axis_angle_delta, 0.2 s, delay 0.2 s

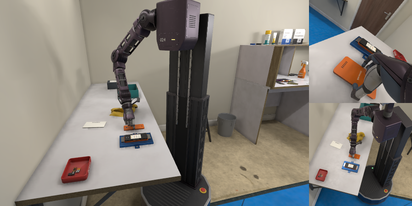R 224 -170 768, -12 10 -99, 65 76 0, 33, tips 13 8 95, 13 70 94, 6 37 54, -8 34 49, -18 33 44. Base. Camera 858 509 1257, -73 -59 -34, -63 78 -1

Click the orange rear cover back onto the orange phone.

position: 0.0 0.0 2.3; rotation: 0.76 -0.64 -0.02 0.2; gripper: 1.8; thumb: -0.1 0.6 -0.1; index: 0.1 -0.7 -0.1; middle: 0.0 0.1 -0.1; ring: 0.0 0.0 0.0; little: 0.0 0.1 -0.1
base: 0.0 0.0 0.0
